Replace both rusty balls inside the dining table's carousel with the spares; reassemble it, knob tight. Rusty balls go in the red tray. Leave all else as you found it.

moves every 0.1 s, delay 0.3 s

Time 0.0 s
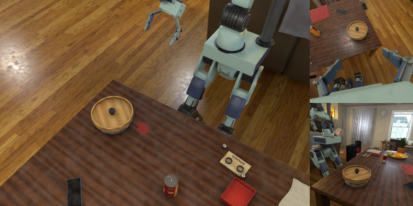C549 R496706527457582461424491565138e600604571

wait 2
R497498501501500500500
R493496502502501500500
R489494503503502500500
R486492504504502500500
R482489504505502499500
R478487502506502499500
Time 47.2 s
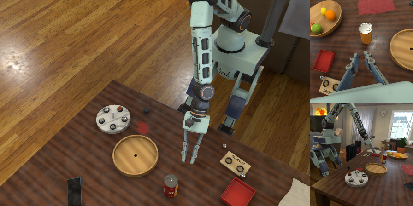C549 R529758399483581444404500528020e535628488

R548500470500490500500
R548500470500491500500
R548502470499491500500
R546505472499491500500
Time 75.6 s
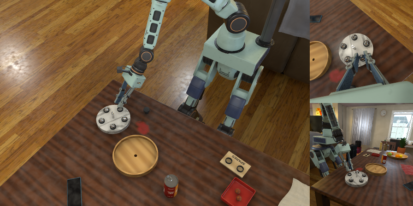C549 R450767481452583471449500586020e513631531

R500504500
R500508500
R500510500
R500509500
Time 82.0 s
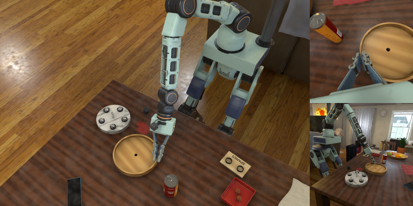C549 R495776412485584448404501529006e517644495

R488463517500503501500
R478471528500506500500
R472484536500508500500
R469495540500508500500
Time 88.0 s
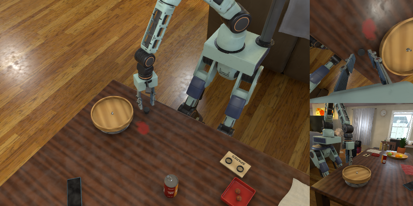C549 R482768480500600497410499456049e521626514

R500502500
hold
hold
R500505500
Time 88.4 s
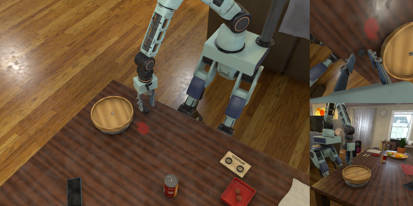C549 R482771480501600500412500452049e520628512

R500510500
R499514500
R499514499500499501500
R500513499
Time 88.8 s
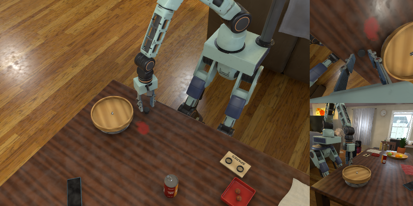C549 R482772480501600500412500452049e520628511

R500510500500500500500
R499507500
R500505500
hold
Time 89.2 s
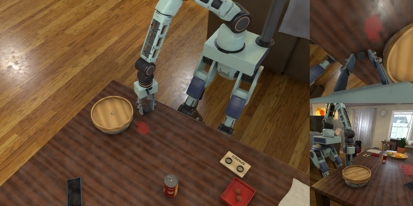C549 R482778480500600500413500451049e518632509

hold
hold
R500500500500500500471
hold
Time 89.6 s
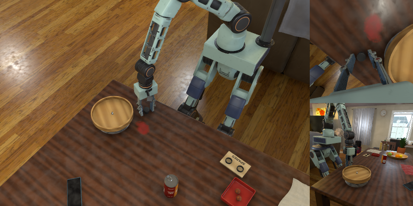C549 R482780480500600500412500452049e517634508

hold
hold
hold
hold
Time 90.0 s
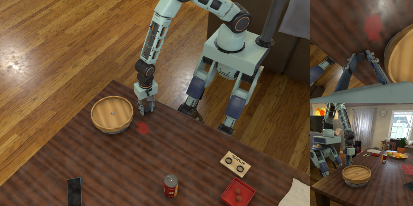C549 R482780480500600500412500452031e517634508

hold
hold
hold
hold
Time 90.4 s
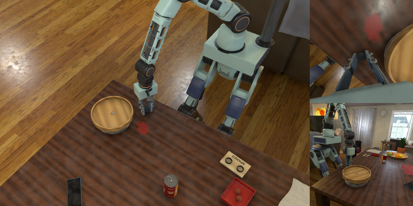C549 R482780480500600500412500452029e517634508

R500494500500498500500
R500487501500496500500
R500477501500494500500e507486512
R500469500500491500500e510482516
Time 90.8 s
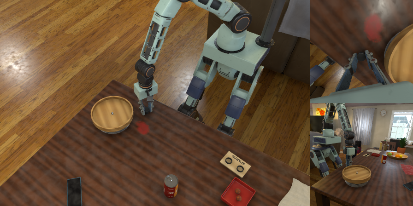C549 R482780480500600500413500451029e517634508

R498461499500487500500e513479517
R495458498501484499500e512480518
R488467496501483499500
R482482494500482500500
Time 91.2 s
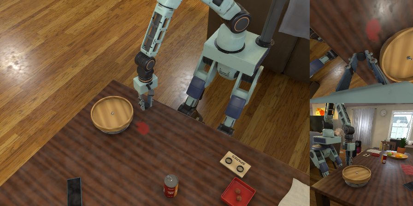C549 R482768480500600499419499441029e520628513

R476493492500482500500
R474498492500482500500
R473501491500482500500
R473501491500482500500
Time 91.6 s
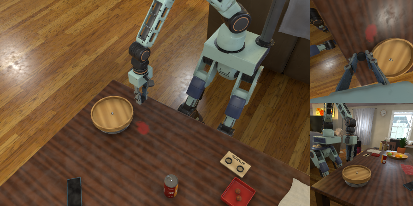C549 R474756478500600500440500420029e521624519

R473500491500482500500
R473500491500483501500
R473500492500483501500
R473500492500482500500
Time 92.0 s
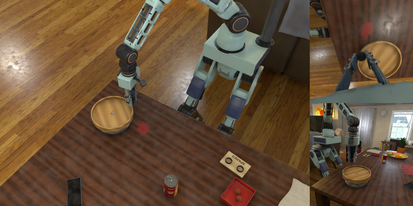C549 R463756474501600500465501406029e514632519

R473500491500482500500
R474501491500483501500e487523500
R478502493499485501500e489520500
R483503496500488500500e492517498
